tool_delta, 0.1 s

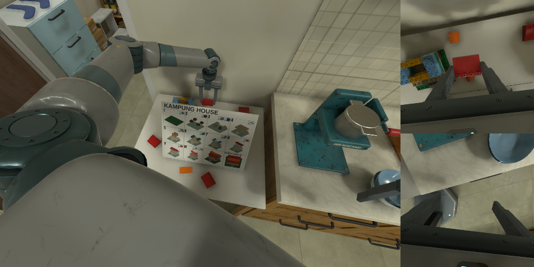R 515 489 50, 0 100 0, 83 0 -56, 128. L 42 691 641, 0 100 0, 98 0 -21, 63. Base. Head 34 58. Camera 800, 0 85 52, 100 0 0

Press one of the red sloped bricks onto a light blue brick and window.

R500500500 L514430489501500491490 B500500500
